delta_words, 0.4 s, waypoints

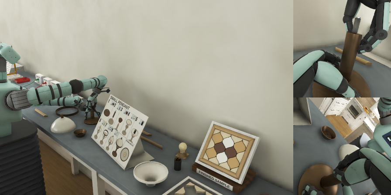R -378 744 1776, 0 100 0, -68 0 -73, 2, tips 21 36 101, 19 46 104, 3 56 105. L -383 817 1781, 25 53 -81, -97 10 -23, 81, tips 15 9 102, 18 -89 104, 2 -88 105. Base. Camera 845, 0 35 94, 100 0 0

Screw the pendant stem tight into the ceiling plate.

R away 2 cw 10 close 2t493498501i499496499m500493498 L down 6 near 2 tipleft 1 close 10t495497500i500500500m497505502 B500500500
